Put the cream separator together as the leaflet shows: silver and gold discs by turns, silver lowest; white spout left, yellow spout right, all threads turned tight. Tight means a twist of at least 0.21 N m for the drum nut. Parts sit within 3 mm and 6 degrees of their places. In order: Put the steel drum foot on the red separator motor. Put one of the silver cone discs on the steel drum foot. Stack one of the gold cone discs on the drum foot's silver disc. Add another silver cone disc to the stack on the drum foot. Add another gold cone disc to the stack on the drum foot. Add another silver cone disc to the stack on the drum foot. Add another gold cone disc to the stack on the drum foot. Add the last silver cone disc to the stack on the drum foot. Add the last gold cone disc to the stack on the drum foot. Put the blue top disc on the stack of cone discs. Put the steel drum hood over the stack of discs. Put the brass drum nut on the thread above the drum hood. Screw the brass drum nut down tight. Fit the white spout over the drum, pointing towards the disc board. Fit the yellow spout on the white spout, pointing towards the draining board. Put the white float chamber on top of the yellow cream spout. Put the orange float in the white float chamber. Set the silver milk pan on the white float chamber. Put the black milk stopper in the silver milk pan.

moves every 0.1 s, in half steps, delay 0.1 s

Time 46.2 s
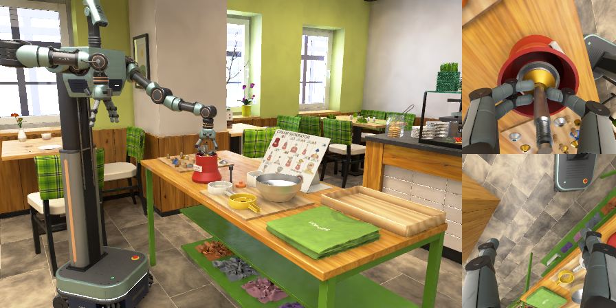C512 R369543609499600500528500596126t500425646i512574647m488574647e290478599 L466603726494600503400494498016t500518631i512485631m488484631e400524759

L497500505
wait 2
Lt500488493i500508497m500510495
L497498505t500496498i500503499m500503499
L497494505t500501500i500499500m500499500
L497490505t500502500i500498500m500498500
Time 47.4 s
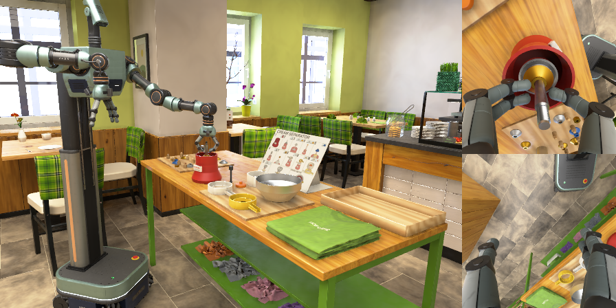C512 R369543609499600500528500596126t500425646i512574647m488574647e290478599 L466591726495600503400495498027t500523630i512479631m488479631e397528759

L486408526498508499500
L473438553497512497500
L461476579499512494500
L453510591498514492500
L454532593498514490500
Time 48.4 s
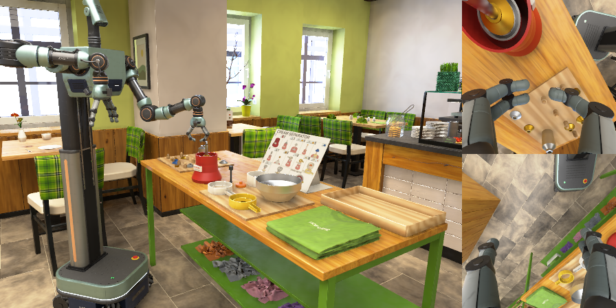C512 R369543609499600500528500596126t500425646i512574647m488574647e290478599 L449594759497600502402497519026t500522629i512479631m488479631e375554783

L459570579500512498500
L460568577497512497500
L461570579498514499500
L462570577500514498500
L464572574500514498500
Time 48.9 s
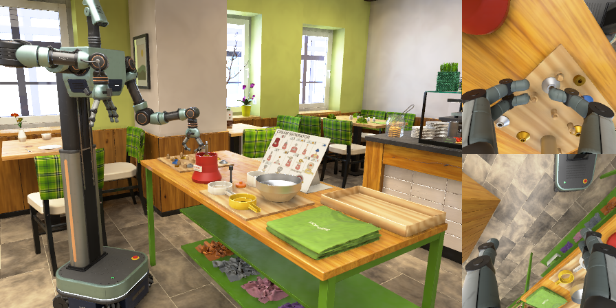C512 R369542609500600500528500596126t500425646i512574647m488574647e290478599 L439614781499600501405499533026t500522629i512479631m488479631e362558802

L469578561498512499500
L481578541498512499500
L489566521
L494544510500504498500
L498522500
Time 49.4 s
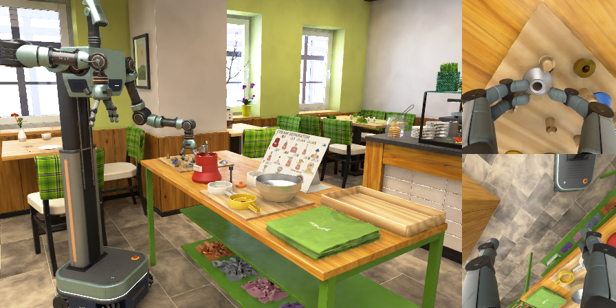C512 R369542609499600500528500596126t500425646i512574647m488574647e290478599 L434631791500600500408500540026t500522629i512479631m488479631e358559808

hold
hold
L499498502
hold
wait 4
L500498500
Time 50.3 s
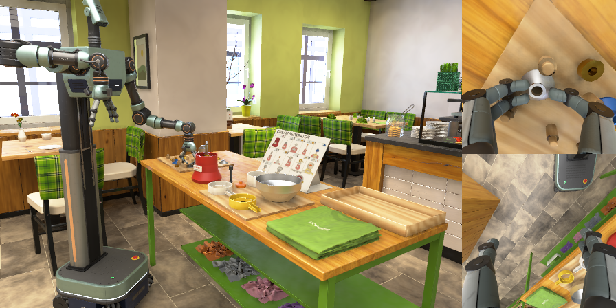C512 R369543609499600500528500596126t500425646i512574647m488574647e290478599 L434633791500600500409500541026t500522629i512479631m488479631e358559808

hold
hold
L500500502t500498500i500502500m500502500
L502500501t500495500i500505500m500505500
Li500505500
Lt500496500i500505500m500505500
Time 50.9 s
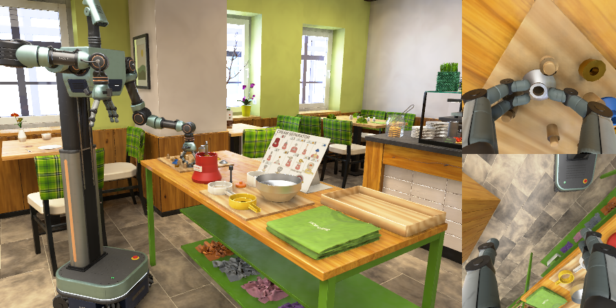C512 R369542609499600500528500596126t500425646i512574647m488574647e290478599 L435633791500600500409500541020t500519629i512481631m488482631e358558808

Lt500502500i500501499m500501500
L499500502t500499499i500502499m500502499
L500498502t500497498i500503498m500503498
L500492502t500497499i500503499
L498480500t500497499
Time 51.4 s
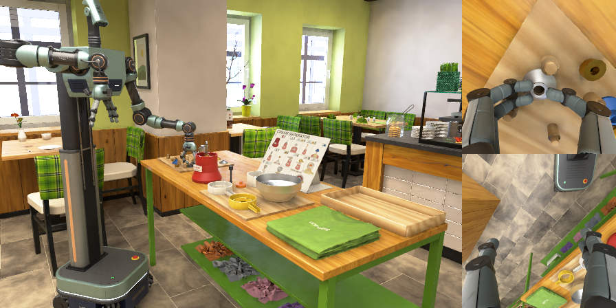C512 R369543609499600500528500596126t500425646i512574647m488574647e290478599 L435632791500600500409500541017t500518629i512484630m488485630e358558808

L498468500i500503499m500503499
L503444493t500496498i500504499
L509424484t500495498m500504499
L520418461t500494497i500505498
L529420438m500505498
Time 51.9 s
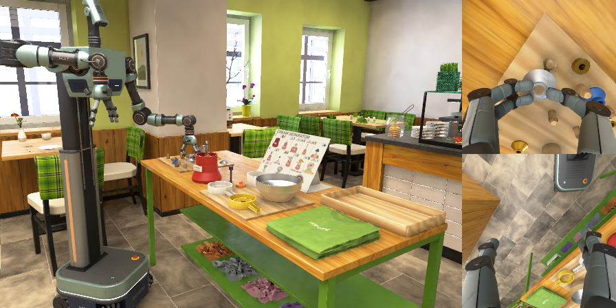C512 R369542609500600500528500596126t500425646i512574647m488574647e290478599 L438615785501600500409501541016t500518629i512485631m488485630e360558807

L536424424t500493497i500506497m500506498
L538428423t500492496i500507497
L537426421
L534428424500500502500t500491495
L536426424i500508496m500507496
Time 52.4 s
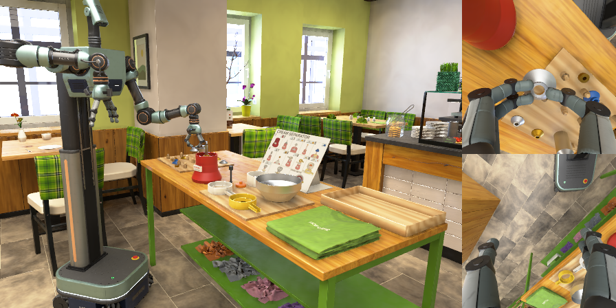C512 R369543609499600500528500596126t500425646i512574647m488574647e291478599 L447598766500600500409500541016t500518630i512485631m488485631e371556788

L536426424500500500500m500508496
L537426421498500492500t500490495
L535430422495500487500t500489494i500509495
L538442417499500496500
L543454412502500508500t500489493i500510495m500509495
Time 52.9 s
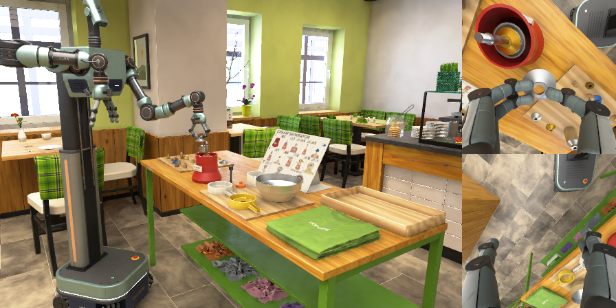C512 R369543609499600500528500596126t500425646i512574647m488574647e290478599 L457581745504600499409504540016t500518630i512485631m488485631e382547769

L544472414502500510500
L540488423t500488492i500511494m500510495
L528494442t500487492
L515496466
L503498487t500486491i500512493m500511494
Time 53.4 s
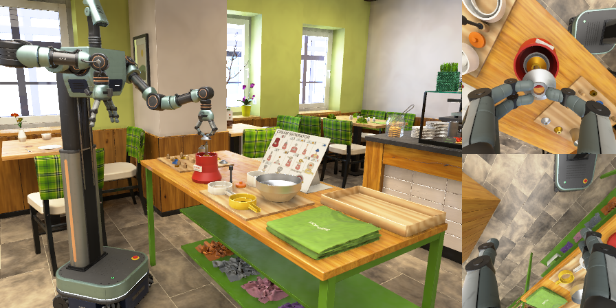C512 R369543609499600500528500596126t500425646i512574647m488574647e291478599 L466577726499600501409499540016t500518630i512485631m488485631e394532759

hold
L499498502t500485491i500513493m500512494
hold
hold
L499508504499500502500
